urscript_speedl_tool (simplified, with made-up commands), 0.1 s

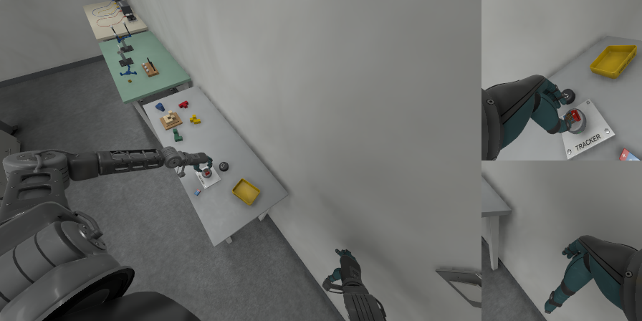R 366 753 -28, -1 100 0, 60 1 80, 96, tips 15 -12 123, 21 106 124, 4 106 125, -13 107 122. L -196 772 416, 4 100 3, -84 5 -55, 34, tips 15 -22 124, 23 -71 125, 6 -71 125, -10 -40 66. Base. Head 37 59. Camera 875, 0 86 52, 100 0 0

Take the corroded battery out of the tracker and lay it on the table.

right: speedl(in_tool([0.000, 0.000, 0.000, 0.00, 0.00, 0.00]), a=5)
right: rq_move(0)
right: set_thumb([0.000, 0.000, 0.000])
right: set_index([0.000, 0.000, 0.000])
right: set_middle([0.000, 0.000, 0.000])
right: set_ring([0.000, 0.000, 0.000])
left: speedl(in_tool([0.002, -0.001, 0.053, 0.00, 0.00, 0.00]), a=5)
left: rq_move(165)
left: set_thumb([0.000, 0.000, 0.000])
left: set_index([0.000, 0.000, 0.000])
left: set_middle([0.000, 0.000, 0.000])
left: set_ring([0.000, 0.000, 0.000])
set_base([0.000, 0.000, 0.00])
set_head([0.00, 0.00])
